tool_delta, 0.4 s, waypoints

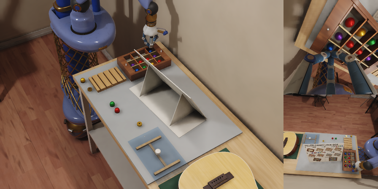R 49 1344 1641, -1 100 0, -81 0 -59, 4, tips 0 -10 147, 8 5 147, -9 5 147. Base. Camera 1441, 0 73 68, 100 0 0

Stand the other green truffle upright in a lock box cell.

R503643483500500503539t500480500i517510500m483510500 B500500500
